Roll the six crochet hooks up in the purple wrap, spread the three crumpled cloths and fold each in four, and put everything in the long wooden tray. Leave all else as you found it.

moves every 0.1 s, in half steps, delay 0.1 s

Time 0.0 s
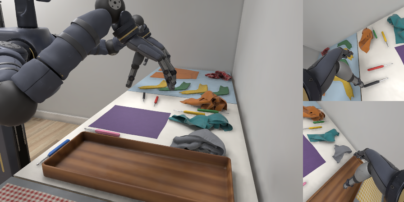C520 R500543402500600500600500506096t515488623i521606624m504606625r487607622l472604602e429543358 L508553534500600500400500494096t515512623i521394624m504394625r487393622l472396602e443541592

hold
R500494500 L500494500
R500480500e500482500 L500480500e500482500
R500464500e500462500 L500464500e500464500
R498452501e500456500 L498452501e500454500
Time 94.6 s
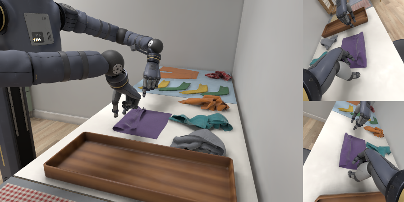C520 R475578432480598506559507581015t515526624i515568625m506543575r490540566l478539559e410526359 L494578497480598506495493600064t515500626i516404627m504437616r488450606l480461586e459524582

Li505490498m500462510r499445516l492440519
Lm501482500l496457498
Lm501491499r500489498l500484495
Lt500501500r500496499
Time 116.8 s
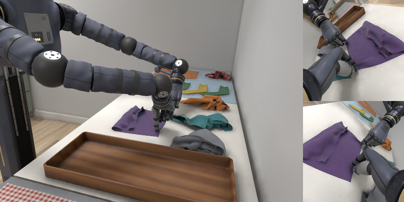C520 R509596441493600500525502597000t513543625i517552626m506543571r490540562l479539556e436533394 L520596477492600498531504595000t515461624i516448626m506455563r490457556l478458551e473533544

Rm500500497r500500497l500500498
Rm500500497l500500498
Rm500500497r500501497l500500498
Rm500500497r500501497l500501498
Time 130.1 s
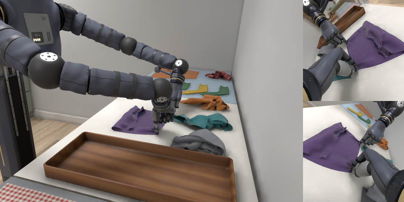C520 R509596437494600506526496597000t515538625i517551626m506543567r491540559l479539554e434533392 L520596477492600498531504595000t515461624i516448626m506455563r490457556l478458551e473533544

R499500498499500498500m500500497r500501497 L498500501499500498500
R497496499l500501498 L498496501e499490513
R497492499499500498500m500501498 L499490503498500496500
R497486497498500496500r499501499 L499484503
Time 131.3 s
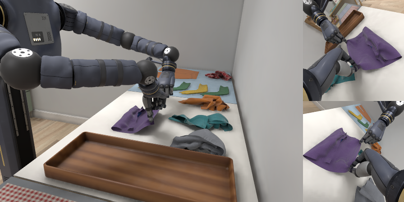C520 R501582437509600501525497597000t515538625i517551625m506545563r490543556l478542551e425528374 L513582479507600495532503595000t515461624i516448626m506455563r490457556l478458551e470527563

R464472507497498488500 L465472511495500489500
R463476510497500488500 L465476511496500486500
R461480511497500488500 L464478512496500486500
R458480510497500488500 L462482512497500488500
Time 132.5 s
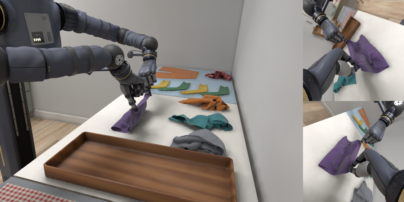C520 R486574441526597496524497597000t515538625i517551625m506545563r490543556l478542551e416525362 L499574483524597489533503594000t515461624i516448626m506455563r490457556l478458551e461523579

hold
R482502504497500493500 L483502505499500494500e490490517
R465504509496500486500 L465504511496500486500
R455504511495500485500 L456502515495500483500
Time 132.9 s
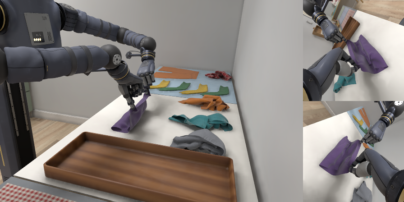C520 R483574442530595495524498597000t515538625i517551625m506545563r490543556l478542551e413525361 L496574484528595488533502594000t515461624i516448626m506455563r490457556l478458551e459522583

R457506512495500483500 L458506514495500483500
R463508510495500483500 L464510512495500485500
R466512508495500485500 L467512510495500485500
R468516507496500486500 L467514510496500486500
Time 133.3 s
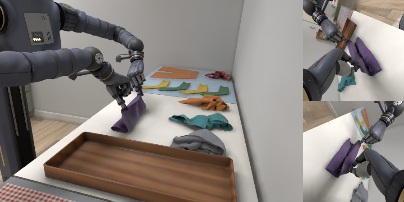C520 R474576444543590491524498597000t515538625i517551625m506545563r490543556l478542551e408528358 L487576487541590484533501594000t515461624i516448626m506455563r490457556l478458551e453522590

R467520510496500486500 L467518510496500486500
R469524509494500487500 L469524509496500486500
R473528508494500487500 L473528508496500486500
R477530508496500486500 L477530508497500488500
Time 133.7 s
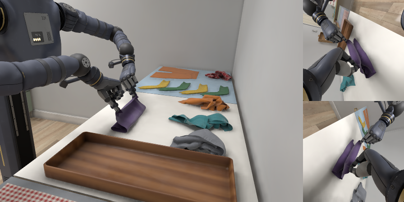C520 R468582446552584488524499597000t515538625i517551625m506545563r490543556l478542551e402535358 L481582489550585482533501594000t515461624i516448626m506455563r490457556l478458551e447523594

R481530506497500488500 L479530507495500489500
R483528505498500490500 L483528505495500489500
R486526504498500490500 L486526504498500490500
R488524503497500493500 L490524502499500492500
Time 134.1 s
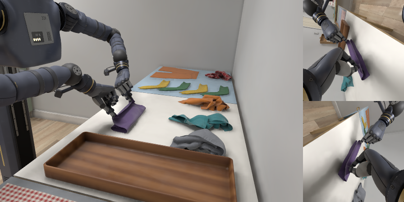C520 R465587447559580487524499597000t515538625i517551625m506545563r490543556l478542551e397541359 L478587490557580480533501594000t515461624i516448626m506455563r490457556l478458551e443526596

R490524502497500493500 L490524502497500493500
R492524501499500492500 L491524504497500493500
R492522501499500492500 L493522503499500492500
R494522501497500493500 L495522502499500492500
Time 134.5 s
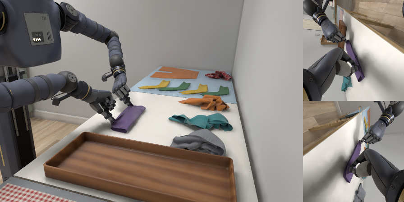C520 R464592447563577486523499597000t515538625i517551625m506545563r490543556l478542551e393546360 L476592490561577478533501594000t515461624i516448626m506455563r490457556l478458551e440530596

R496522502497500493500 L496522502499500494500
L498514501498500496500
hold
R500500500
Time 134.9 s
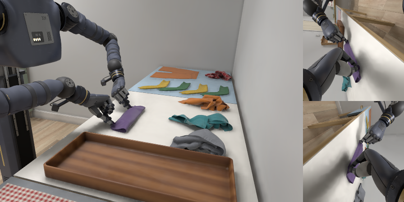C520 R463595448565574485523500597000t515538625i517551625m506545563r490543556l478542551e391548361 L476595490563574477533501594000t515461624i516448626m506455563r490457556l478458551e438532596

hold
hold
R496500500 L496500502
R492502501 L495500502
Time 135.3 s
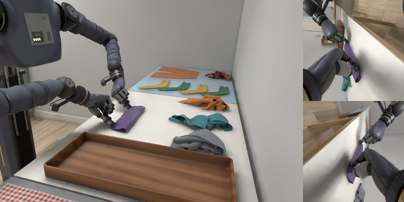C520 R463595448565574485523500597000t515538625i517551625m506545563r490543556l478542551e391548361 L475595490563574477533500594000t515461624i516448626m506455563r490457556l478458551e438532597

R492502501 L493502503
R492502501 L493502503
R492502501 L493502503
R492502501 L493502503
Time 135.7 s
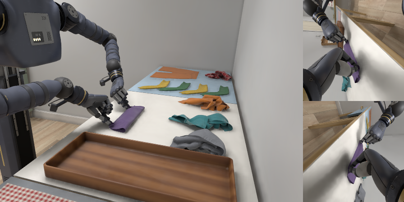C520 R461595448565574485523500597000t515538625i517551625m506545563r490543556l478542551e390549361 L474595491563574477533500594000t515461624i516448626m506455563r490457556l478458551e437532597

R492502501 L493502503
R492502501 L495502502
hold
R497500499 L498500501
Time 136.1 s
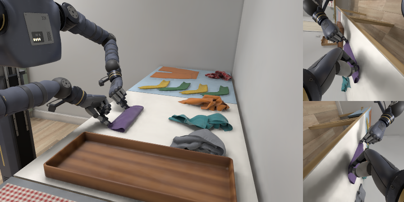C520 R460595448565574485523500597000t515538625i517551625m506545563r490543556l478542551e389550361 L473595491563574477533501594000t515461624i516448626m506455563r490457556l478458551e436532598

hold
hold
R500500500 L500500500
hold
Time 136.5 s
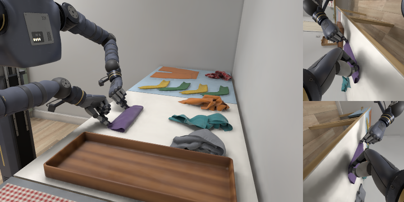C520 R460595448565574485523500597000t515538625i517551625m506545563r490543556l478542551e389549361 L473595491563574477533500594000t515461624i516448626m506455563r490457556l478458551e436532598

hold
R499500498t502517494i503485494m500500501r500499501l500500501 L501500502t502485494i503517493m500500501r500500501l500500501
R498500496t501511497i501492497m500499505r500500503 L500500504t501491498i502509497m500501505r500501504l501502503
R496502495t500497499i498510501m500500508r500498508l501497505 L501502506t500504500i499493500m500500506r500502508l501503505
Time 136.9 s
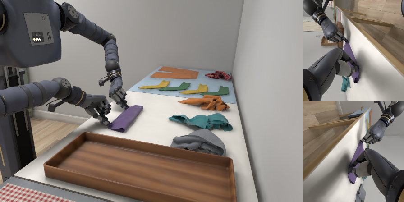C520 R460595448565574485523500597000t515538625i517551626m506545564r490543557l478542552e389549361 L473596492563574477533501594000t516461624i518447626m506456564r490458557l478459552e436532598

R495502493t500498500i498509501m500501507r500498505l501498505 L501502506t499502500i497494500m500502508r500502505l500502504
R495500493t501493499i499510499m500500506r500499503e497492493 L500500509t499509500i497490499m500500507l500501503
R495500493t500495500m500500502r500500502l500500502e499492492 L498500510t500505500i499494499m500500502r500500502
R490498493t500492500i499506499m500500501r500500502l500500502 L496498511t500508500i499493499m500500502l501500502
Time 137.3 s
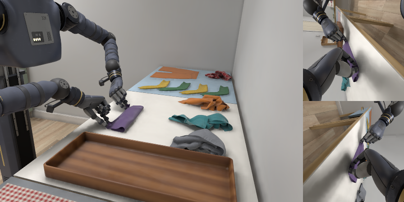C520 R458596447565574485523500597005t515533624i516562625m506545572r490541563l479540557e388548360 L473596494563574478533500594006t515468624i515438625m507456573r490460563l478461557e435531599

R484498494t500497500i500501500m500499501 L491498510t500501500i500499500m500500501
R483498492t500494500i500505500m500499501r500500502l500500502 L489496514t500505500i499495500r500500502l500500502
R483496492t500498500i500502500 L488494516t500502500i500498500
R487490495502500505500t500496500i500504500m500499501r500499501 L493490514502500505500t500504500i500496500l500500502
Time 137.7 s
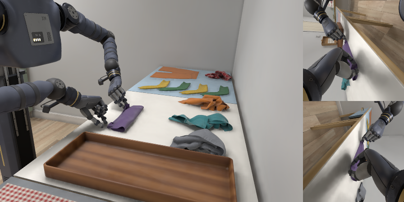C520 R455595445565574485523500597012t515528624i516565625m506544573r490541565l478540559e385547358 L471595497563574478533500594011t515472624i515435625m507456574r490459565l478461559e433528601

R493486494503500512500r500499501 L500486511505500511500i500498500r500500501
R499480494505500515500 L504480509505500517500t500502500i500498500
R499474494506500519500i499502500 L505474511506500519500t500502500
R499470494506500519500t500499500 L505472511505500517500
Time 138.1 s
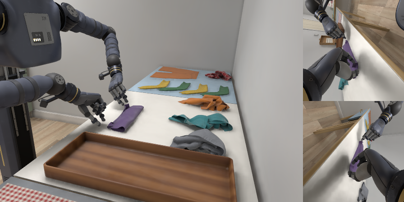C520 R454591444556582487524499597014t515526624i515567625m506543574r490540566l478540559e388542355 L471591499554582481533500594015t515474624i515433625m507456574r490459566l479461560e436521602

R500470496505500517500 L506472513504500518500
R504472498508508518500 L507472516503492521500
R508474499511518519500 L513474519502482523500
R513474501511522521500 L519476524502476523500
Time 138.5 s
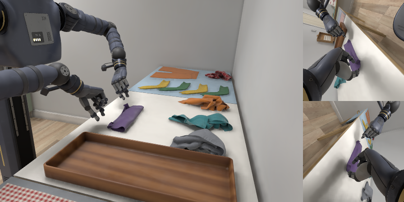C520 R454585443542590490532496595015t515526624i515568625m506543574r490540566l478540559e392537354 L472585503541590486525504597016t515475624i515432625m507456574r490459566l479461560e437515603

R517476499513524520500 L527476532502474523500
R523476498513526519500 L534476538500476524500
R526476500513526519500 L537476539500476524500
R530476500513524520500 L542476545500476524500
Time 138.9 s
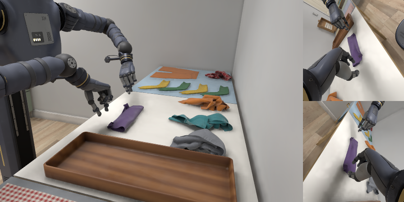C520 R459580443526596492550493586015t515526624i515568625m506543574r490540566l478540559e396536355 L479580512525596493505506600016t515475624i515432625m507456574r490459566l479461560e434511605

R533476501511524521500 L545478548500476524500
R524484500508516514500 L532484534500482515500
R511492500504506505500 L513492514501492506500
hold
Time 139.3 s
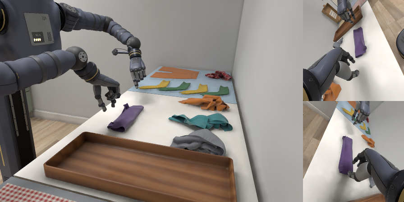C520 R463577444517599496559494581015t515526624i515568625m506543574r490540566l478540559e401535357 L485577518516599495494506600016t515475624i515432625m507456574r490459566l479461560e433509606

L499500498
hold
hold
hold
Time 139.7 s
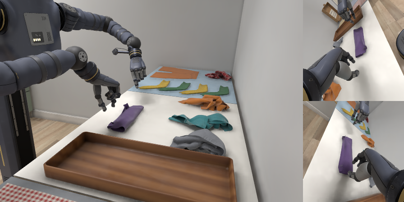C520 R463577443517598495559494581015t515526624i515568625m506543574r490540566l478540559e400535357 L485577518517598495494506600016t515475624i515432625m507456574r490459566l479461560e433509606

L500502500
hold
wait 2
Rt500498501i500503501m500500502
Rt500489502i500514502m499500513r500499505l500500502
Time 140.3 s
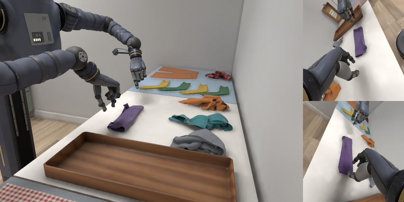C520 R463577443517598495559494581017t515524625i515570626m506543576r490540566l478540559e400535357 L485577518517598495494506600016t515475624i515432625m507456574r490459566l479461560e433509606

Rt500475502i501525502m498517537r499505531l502496517
Rt500468499i504531499m497548547r497535553l499514542
Rt500473496m498559535r495560548l494548546
Ri505513497m500548514r495557526l492563527
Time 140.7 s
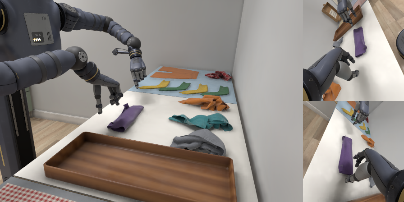C520 R463577443517598495559494581089t515492624i518600626m503592625r485581623l475566608e400535357 L485577518517598495494506600016t515475624i515432625m507456574r490459566l479461560e433509606

Rm501520501r502532504l493549503
Rm500508500r502515498l499522494
Rm500503500r502508498l500509495
hold
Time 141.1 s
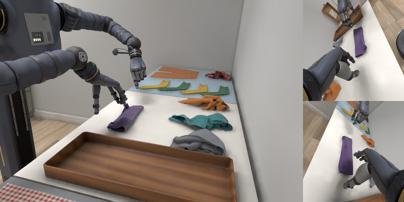C520 R463577443517598495559494581096t515488623i521605624m504605625r487604622l472600605e400535357 L485577518517598495494506600016t515475624i515432625m507456574r490459566l479461560e433509606

hold
R511502510501514502500t501502501i500499500m500498500r500499500l499502499
R522502521504528505500t500504502i500497501m500496500r500497500l499501500
R526502524504534505500
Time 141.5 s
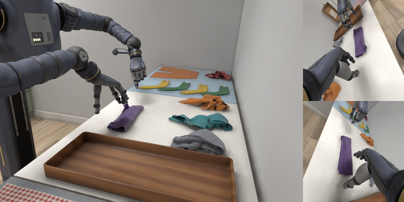C520 R465577446514599495567494574096t515489623i521602625m504604625r487605622l472601604e403538360 L485577518517598495494506600016t515475624i515432625m507456574r490459566l479461560e433509606

R526500524504534505500t500504501i500498500m500496500r500496500l500499501e532520534
R521502523504532505500t500506501i500501499m500500501r500497500
R520504522504532505500t500510502i500499500m500499500r500496500l501497501
R520504522504532505500t500502500m500496500r500497500
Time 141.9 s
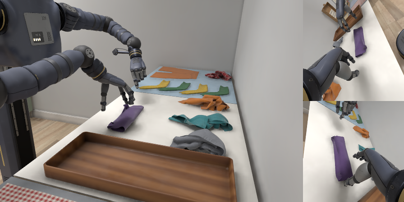C520 R470578451509600496585495552086t515498625i521596627m504601626r487600622l473597606e409543368 L485577518517598495494506600016t515475624i515432625m507456574r490459566l479461560e433509606

R520504522504532505500t500502500m500496500r500496500l500498501
R519506522504532505500t500499499m500495500
R516506521504532505500t500502499i500500498m500495500r500496500l499500500
R515506520504532505500t500501500i500506499m500499500r500498500l500501500
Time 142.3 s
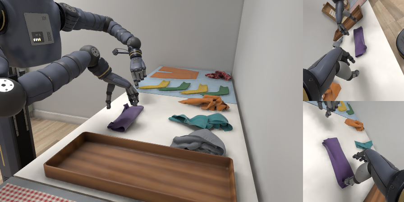C520 R474579455505600497594497533082t515498625i521596627m504596625r487596622l472596607e415548377 L485577518517598495494506600016t515475624i515432625m507456574r490459566l479461560e433509606

R515506520504532505500t500507501i500502499m500499500r500498500l500499500
R513508519504532505500t500503500i500499499m500496500r500497500l500499501
R511508519502532504500i500493500r500496500
R511508519501528502500i500501500m500499500r500498500
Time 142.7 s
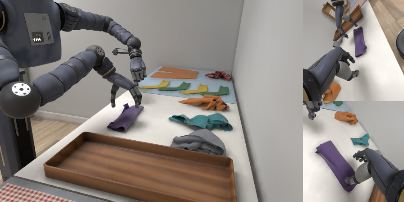C520 R477581460501600500600500508076t515503625i520595626m504592625r487593621l472594607e418552386 L485577518517598495494506600016t515475624i515432625m507456574r490459566l479461560e433509606

R510512518500522500500t500507500i500499500m500498500r500498500l500498501
R507516516499520498500t500501500i501498500e511508530
R507518516499520498500i500498499
R508520518501520497500i500498500r500499500
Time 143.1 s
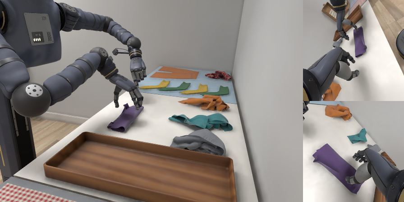C520 R479584464501600500600499492072t515505625i521593626m504591625r487591621l472592608e421554394 L485577518517598495494506600016t515475624i515432625m507456574r490459566l479461560e433509606

R505522517501520497500t500499500i500497500m500499500r500499500
R505524515499522498500t500501500i501500500
R504524514499520498500t500507500i500498500m500498500
R504514509499512498500t500500499i500501500m500499500
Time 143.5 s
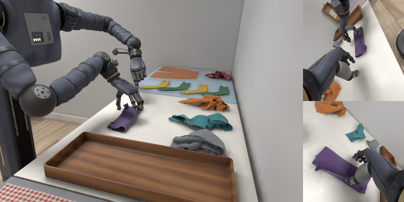C520 R480589467502600500597498476070t515505625i521592626m504590625r487590621l472592608e421558401 L485577518517598495494506600016t515475624i515432625m507456574r490459566l479461560e433509606

Rt500506500i500497500m500498500
Rt500496500m500501500
Rm500501500
Ri500500499
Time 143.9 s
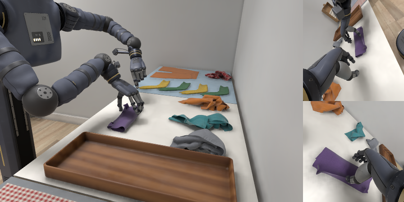C520 R480589467503600499597497474068t515506625i521589626m504589625r487590621l472592608e421558402 L485577518517598495494506600016t515475624i515432625m507456574r490459566l479461560e433509606

R502508499i500501500
R505514498t500499500m500501500r500501500
R505518498
R502516499t500498500i500501500m500502500r500502500l500501500
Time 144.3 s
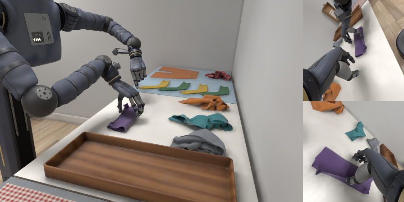C520 R481592467503600499597497474071t515504625i521590626m504590625r487591621l472592608e420559402 L485577518517598495494506600016t515475624i515432625m507456574r490459566l479461560e433509606

R498516501r500501500
R496514502t500498500i500502500m500502500r500502500l500502499
R496514500
R496510500
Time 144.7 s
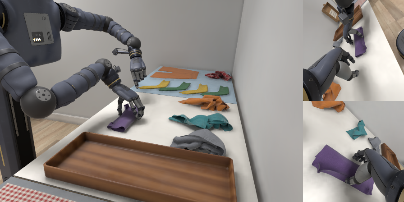C520 R480596467503600499597497474075t515502625i521592626m504592625r487593622l473591608e419560402 L485577518517598495494506600016t515475624i515432625m507456574r490459566l479461560e433509606

R498506501t500499500
R498504501
hold
hold
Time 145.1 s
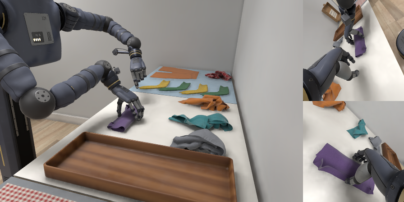C520 R480596468503600499597497474076t515501625i521592626m504592625r487593622l473591608e419560402 L485577518517598495494506600016t515475624i515432625m507456574r490459566l479461560e433509606

hold
hold
Ri500501500r500496500l499500500
R498500501t500505500i500498500m500499500r500495500l499498501
R496502502t500502500m500497500r500497500l499500500
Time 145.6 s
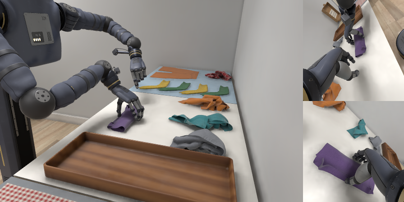C520 R480596467502600499597497474075t515502625i521592626m504592625r487590621l473589609e419560402 L485577518517598495494506600016t515475624i515432625m507456574r490459566l479461560e433509606

R496502502t500504500i500496500m500495500r500497500l500499500
Rt500504500i500496500m500495500
R496502500t500504500i500496500m500495500r500496500l500499500
Rt501504500i500496500
